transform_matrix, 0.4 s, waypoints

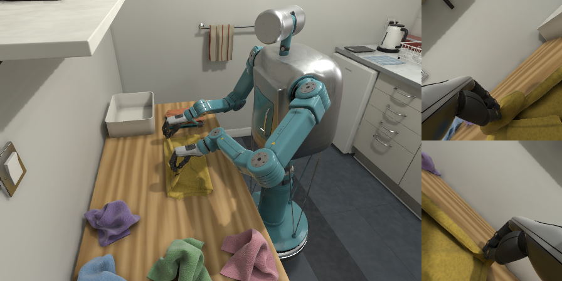R 562 -175 43, 44 0 -90, 90 0 44, 0, tips 13 42 124, 21 47 125, 4 51 126. L 549 122 73, 43 -1 -90, -90 0 -43, 0, tips 15 -38 125, 22 -51 126, 5 -49 125. Base. Camera 584 962 772, -18 -81 -56, -98 21 0
right matrix: 0.005 0.900 0.436 0.562 1.000 -0.004 -0.003 -0.175 -0.001 0.436 -0.900 0.043; gripper: 0.000; thumb: 0.013 0.042 0.124; index: 0.021 0.047 0.125; middle: 0.004 0.051 0.126
left matrix: -0.007 -0.901 0.433 0.549 -1.000 0.003 -0.009 0.122 0.007 -0.433 -0.901 0.073; gripper: 0.000; thumb: 0.015 -0.038 0.125; index: 0.022 -0.051 0.126; middle: 0.005 -0.049 0.125
base: 0.000 0.000 0.000

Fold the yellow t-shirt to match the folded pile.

right matrix: 0.005 0.861 0.508 0.548 1.000 -0.005 -0.003 -0.175 0.000 0.508 -0.861 0.035; thumb: 0.021 0.082 0.100; index: 0.018 0.024 0.111; middle: 0.005 0.037 0.118
left matrix: -0.007 -0.864 0.504 0.521 -1.000 0.006 -0.003 0.123 0.000 -0.504 -0.864 0.053; thumb: 0.021 -0.080 0.101; index: 0.017 -0.021 0.109; middle: 0.005 -0.034 0.117
